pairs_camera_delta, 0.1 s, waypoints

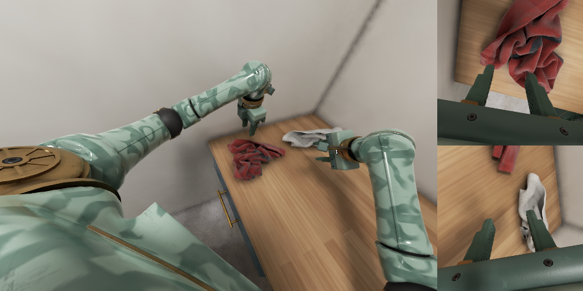R 364 19 528, -2 6 100, -14 -99 5, 45. L 118 -68 580, 6 60 80, 39 72 -57, 45. Base. Head 34 49. Camera 1355, 0 -66 -75

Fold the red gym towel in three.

R: position x=-43 y=+24 z=+46 rotation rx=+2.2 ry=-5.8 rz=+0.0 | L: position x=-53 y=+30 z=+42 rotation rx=-5.1 ry=-7.0 rz=-3.4 | base forward=+0 left=+0 turn_left=+0.0 | head pan=-0.2 tilt=+0.0
